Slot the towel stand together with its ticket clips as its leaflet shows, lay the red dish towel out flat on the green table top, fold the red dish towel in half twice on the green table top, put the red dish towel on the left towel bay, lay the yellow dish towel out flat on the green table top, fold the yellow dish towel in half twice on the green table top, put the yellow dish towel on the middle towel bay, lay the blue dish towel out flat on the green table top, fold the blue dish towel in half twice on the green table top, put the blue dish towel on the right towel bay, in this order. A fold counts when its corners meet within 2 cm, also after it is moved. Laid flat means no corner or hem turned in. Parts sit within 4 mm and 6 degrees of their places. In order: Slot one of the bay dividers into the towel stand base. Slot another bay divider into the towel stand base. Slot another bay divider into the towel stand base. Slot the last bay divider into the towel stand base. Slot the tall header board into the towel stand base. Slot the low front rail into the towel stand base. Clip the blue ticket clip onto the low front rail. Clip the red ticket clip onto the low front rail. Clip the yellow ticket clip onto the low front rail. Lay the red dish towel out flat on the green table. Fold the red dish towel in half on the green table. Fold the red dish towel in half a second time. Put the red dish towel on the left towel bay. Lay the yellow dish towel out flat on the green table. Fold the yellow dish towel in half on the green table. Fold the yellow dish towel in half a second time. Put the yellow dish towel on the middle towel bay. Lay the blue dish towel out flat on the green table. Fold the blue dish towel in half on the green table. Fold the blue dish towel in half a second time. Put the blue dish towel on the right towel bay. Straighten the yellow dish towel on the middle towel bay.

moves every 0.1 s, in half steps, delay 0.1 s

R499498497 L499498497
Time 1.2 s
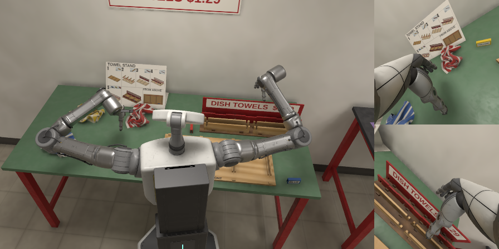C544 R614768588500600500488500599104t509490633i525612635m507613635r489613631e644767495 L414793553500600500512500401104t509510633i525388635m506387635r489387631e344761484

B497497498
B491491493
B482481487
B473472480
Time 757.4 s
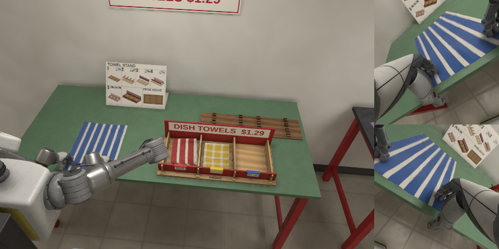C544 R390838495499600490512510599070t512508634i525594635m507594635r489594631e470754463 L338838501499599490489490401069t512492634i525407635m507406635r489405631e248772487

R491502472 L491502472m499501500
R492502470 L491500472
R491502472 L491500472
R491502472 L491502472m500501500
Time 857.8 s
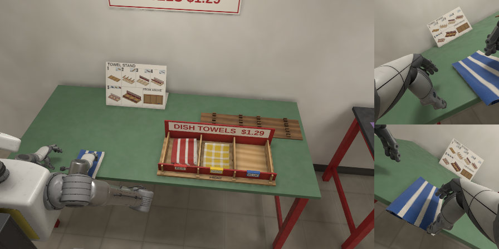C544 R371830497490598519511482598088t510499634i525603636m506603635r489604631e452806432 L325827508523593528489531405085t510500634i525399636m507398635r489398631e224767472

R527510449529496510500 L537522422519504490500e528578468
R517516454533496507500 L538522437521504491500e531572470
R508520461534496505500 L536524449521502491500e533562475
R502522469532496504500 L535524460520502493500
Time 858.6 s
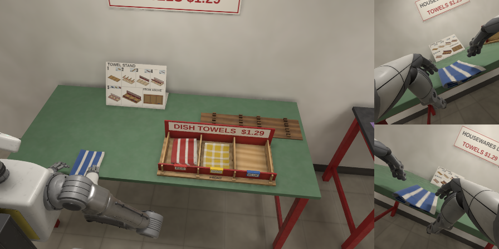C544 R376836483480578559509441580088t510499634i525603636m506603635r489604631e465806401 L340836487535577554491560421085t510500634i525399636m507398635r489398631e237794461

R490520494531494502500 L517518491527504493500e526524494
R490518501532496500500 L513516498530504492500e526518499
R491516504532496500500 L512516500532504493500e526516499
R490516506531494499500 L511514501530504492500e526516499
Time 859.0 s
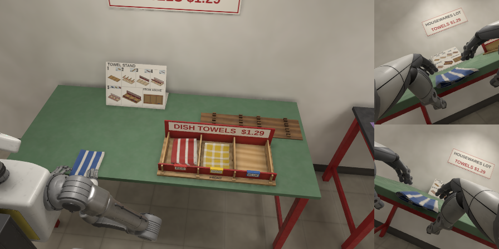C544 R374839483477561576507423564088t510499634i525603636m506603635r489604631e463807399 L344839486540561568492576436085t510500634i525399636m507398635r489398631e242800459

R490514506529494498500 L510514503527504493500e525514501
R493510512523496500500 L509512508524504495500
R496506519516498500500 L509506517518502497500
R498504524512500500500 L507504525511500497500
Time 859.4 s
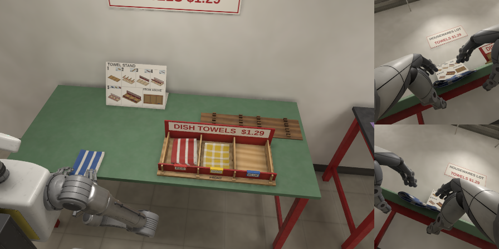C544 R372842486474545586505412547088t510499634i525603636m506603635r489604631e460809404 L346841488545545577494588452085t510500634i525399636m507398635r489398631e248803459

R500500528507500500500 L506502529507500500500
R500500528505500499500 L505500528504500500500
R502500524 L505498524503500499500
R502498517503500499500 L504498516503500499500
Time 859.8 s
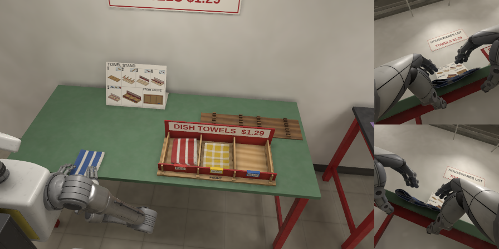C544 R372842492475540588505409542088t510499634i525603636m506603635r489604631e457810408 L348841495545540580495590457085t510500634i525399636m507398635r489398631e250803461

R500498512 L503498511
hold
hold
hold
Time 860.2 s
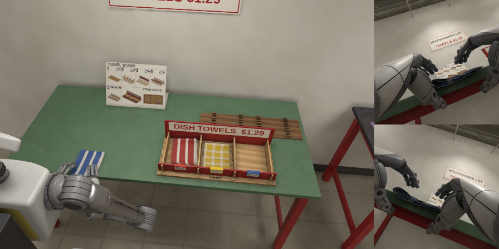C544 R372842494475539588505409542088t510499634i525603636m506603635r489604631e457810410 L348841497545540580495591458085t510500634i525399636m507398635r489398631e251802462

hold
hold
R498498499
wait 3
R499496497t500503500i500497500m500497500r500496500 L498500496t500498500i500503500m500504500r500503500
R498496496t501504500i500496500m500495500r500495500 L499500495t501497500i500504500m500505500r500505500
R499496495t501504500i500496500r500495500 L499498495t501497500i500504500m500505500r500505500
Rt501504500i500496500m500495500r500495500 Lt501497500i500504500m500505500r500505500
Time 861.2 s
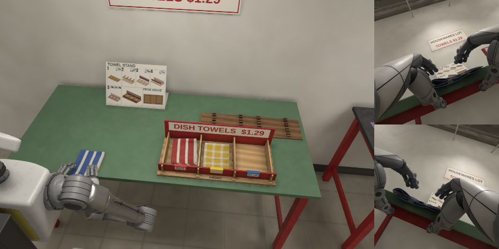C544 R372842494475539588505409542083t511501634i525601636m506601635r489601631e457810410 L348842497545540580495591458081t511498634i525401636m507401635r489400631e251803461

R499496497t501504500i500496500m500495500r500495500 L498498496t501497500i500504500m500505500r500505500
R499498497t501504500i500496500m500495500r500495500 Lt501496500i500504500m500505500r500505500
R500498496t501504500i500496500m500495500r500495500 L500496496t501496500i500505500m500505500r500505500
Rt501504500i500496500m500495500r500495500 L500496496t501496500i500505500m500505500r500505500
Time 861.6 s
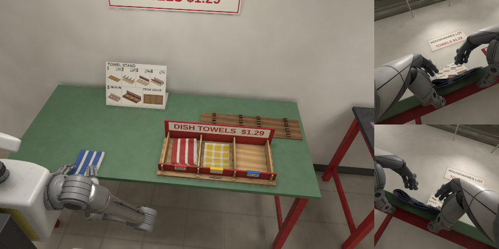C544 R372841493475539588505409542073t511506634i525596636m506594635r489595631e457810410 L348841496545540580495591458071t511494634i525406636m506407635r489407631e251803461

R499496497t501504500i500496500m500495500r500495500 Lt501496500i500505500m500505500r500505500
R498496496t501504500i500496500m501495500r500495500 L498498496t501496500i500505500m500505500r500505500
Rt501505500i500496500m501495500r500495500 L498496496t501496500i500505500m500505500r500505500
R500496496t501505500i500496500m500495500r500495500 L500496496t501496500i500505500m500505500r500505500
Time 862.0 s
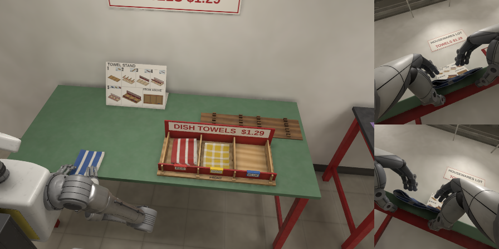C544 R372841493475539588505409542063t512511634i525591636m506589635r489588631e457810409 L348841496545540580495591458060t512489634i525412636m506413635r489413631e251803461

R500496496t501504500i500495500m500495500r500495500 Lt501495500i500505500m500505500r500505500e505498507
Rt501504500i500495500m500495500r500495500 L500498496t501495500i500505500m500505500r500505500
R499498497t501504500i500495500m500495500r500495500 Lt501495500i500505500m500505500r500505500
R499496497t501504500i500495500m500495500r500495500 L499496497t501496500i500505500m500505500r500505500
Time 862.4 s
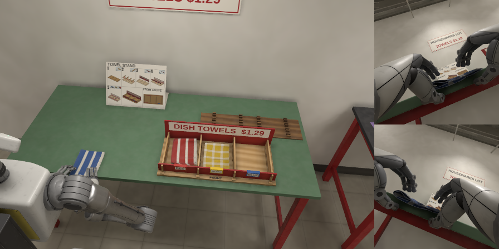C544 R372841492475539588505409542052t513516634i525585636m507582635r489582631e457810409 L348841495545540580495591458049t513484634i525418636m506419635r489419631e251802462

R499496495t501504500i500495500m500495500r500495500 L498496496t501496500i500505500m500505500r500505500
Rt501504500i500494500m500495500r500495500 Lt501496500i500505500m500505500r500505500
Rt501504500i500494500m500495500r500495500 L500498496t501496500i500506500m500505500r500505500
R499498497t501504500i500494500m500495500r500495500 Lt501496500i500506500m500505500r500505500
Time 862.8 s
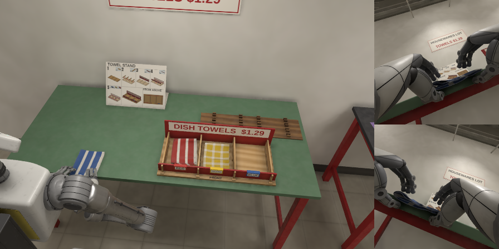C544 R372840492475539588505409542041t514521634i525579636m507576635r489576631e457810409 L348840495545540580495591458038t514479634i525424636m506426635r489425631e251802462

R500496496t501504501i500494500m500495500r500495500 L499496497t501496500i500506500m500505500r500505500
Rt501504501i500494500m500495500r500495500 L498496496t501496500i500506500m500505500r500505500
R499498497t501504500i500494500m500495500r500495500 Lt501496500i500506500m500505500r500505500
R499498497t501506500i500494500m500495500r500495500 L500498496t501496500i500506500m500505500r500505500
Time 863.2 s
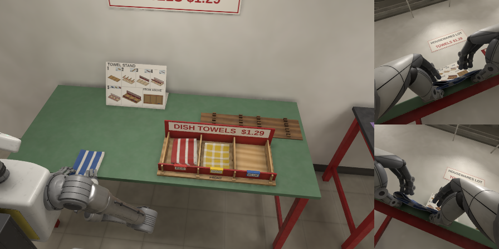C544 R372840491475539588505409542029t514525635i525571636m507570636r489570631e458810408 L348840494545540580495591458026t514474634i525432636m506432635r489431631e250802461

R499496495t501506500i500494500m500495500r500495500 Lt501496500i500506500m500505500r500505500
Rt501505500i500494500m500494500r500495500 L500496496t501496500i500506500m500505500r500505500
Rt501505500i500494500m500494500r500495500 Lt501495501i500506500m500505500r500505500
R499498497t501506500i500494500m500494500r500495500 L498498496i500506500m500505500r500505500
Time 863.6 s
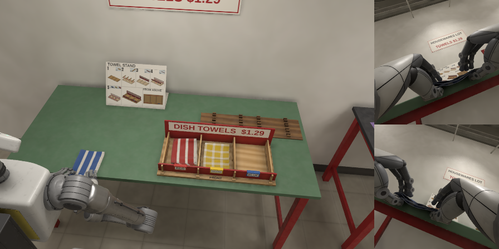C544 R372840491475539588505409542018t515531635i525565636m507565636r489565631e458810408 L348840494545540580495591458017t515470634i525438636m506437635r489437631e250802461

Ri500494500m500494500r500495500 Lt501495500i500507499m500505500r500505500
Rt501505500i500493500m500494500r500495500 L499498497t501493500i500507499m500506500r500505500
Rt501505500i500493499m500494499r500495500 Lt501493500m500506500r500505500
Rt501506500i500494499m500493499r500495500 Lt501493500m500507499r500505500
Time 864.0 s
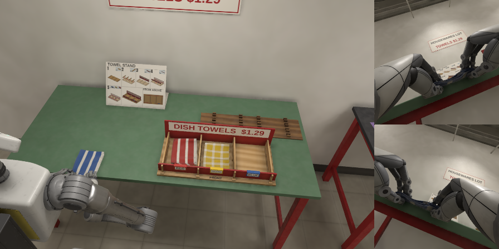C544 R372840491475539588505409542005t516537635i525557636m507557636r489558631e458810408 L347840493545540580495591458005t516466635i525445636m506442636r489443632e250802461

Rt501508499r500495500 Lt501492498i499504499m500505498
Rt501511497i499494498m499495497 Lt502484495i498507497m499507496
Rt502518494i497490496m499492496 Lt503477493i497510496m499509495
Rt503524492i496487495m499490495 Lt503476492i496512495m499510495
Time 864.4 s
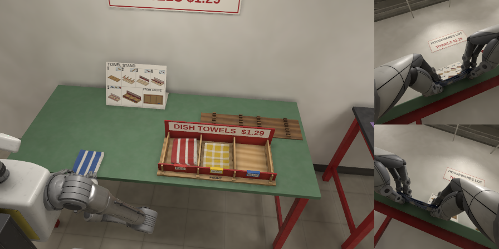C544 R372839491475539588505409542003t516536636i526555636m507556637r489554632e458810408 L347839493545539580495591458003t516465636i526447635m507443637r489448632e250802461

Rt503523492 Lt503477492
Rt503523492 Lt503477492
Rt503523492 Lt503477492
R499496497499498502500t503524492 L498498499t503477492
R500492500t503524492 L500492500t503477492
R501484503499500502500t503523492 L501484503t503477492
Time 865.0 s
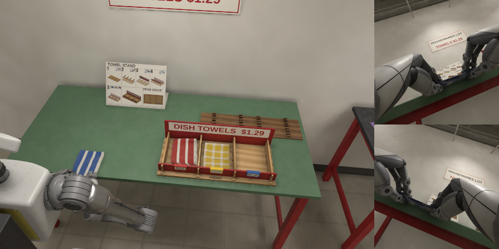C544 R372839491475539588505409542002t516537636i525553635m507556637r489554633e458810408 L348839493545539580495591458002t516463635i525447636m507443637r489448632e250802461

R501472503497500501500t503523492 L500474504497500501500t503477492
R501462505493500500500t503523492 L500462507493500500500t503477492
R500452512490500501500t502521493i498489496m499492496e518486505 L501452510490500501500t503477492
R503444518486500504500t503521493e520484509 L502444517487500502500t503477492e482468527
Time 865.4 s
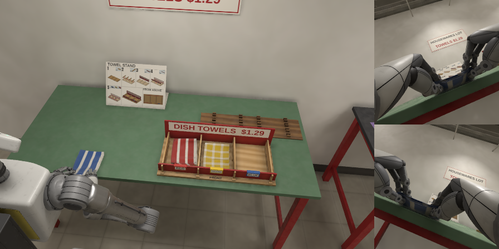C544 R372834492474542587505411545002t516537636i525554636m507555637r489552632e460808408 L348834495545542579495589455002t516463635i525447636m507445637r489448632e248800463

R504436525482500503500t503522493e520484509 L504438525483500502500t503477492e479460532
R505432531477500503500t503522493m498491496e516484512 L504432532478500501500t503477492e479458532
R504430532477500503500t503523492m498491495e512486519 L503430534477500503500t503477492e479456532
R504430537477500503500t503524492i496489495e508486530 L504430537477500503500t503477492e483454534
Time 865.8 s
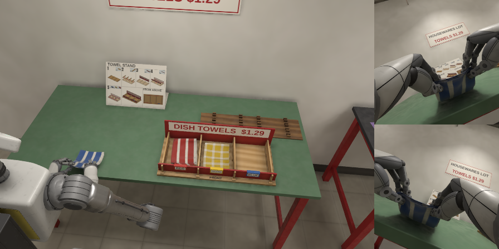C544 R373822497473553580507418557002t516536636i527553635m507555637r489552632e464805410 L348822500544553572494583444001t516464635i525447636m507445637r489448632e244792469

R507432541477500503500t503524492e507482543 L504432541477500503500t503477492e487452534
R507434543477500503500t503524492e506478554 L505434544477500503500t503477492e491450536
R506436545477500503500t503524492e504472565 L505436547477500503500t503477492e494446538
R505436547478500501500t503523492i494489496e505466572 L505436547477500503500t503477492e497442537
